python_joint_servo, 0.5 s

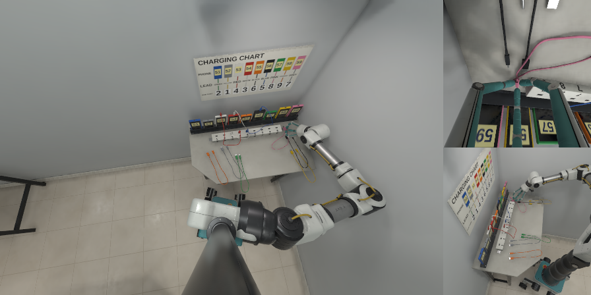R joints 63 66 -83 100 74 -42 -58, 655 -346 36, 44 29 -85, -12 96 27, 12, tips 0 -12 200, 11 6 199, -11 6 200. Torso joints 431. Base. Camera 37 1 1080, 35 8 -93, 20 -98 -1
arm.servo_j([1.106, 1.153, -1.456, 1.740, 1.295, -0.730, -1.007])
arm.gripper.move(0.012)
arm.move_thumb(0.000, -0.012, 0.200)
arm.move_index(0.011, 0.006, 0.199)
arm.move_middle(-0.011, 0.006, 0.200)
torso.move(0.431)
base.move(0.000, 0.000, 0.000)

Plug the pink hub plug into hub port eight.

arm.servo_j([0.939, 1.235, -1.443, 1.750, 1.315, -0.312, -1.117])
arm.move_thumb(0.000, -0.012, 0.199)
arm.move_middle(-0.011, 0.007, 0.199)
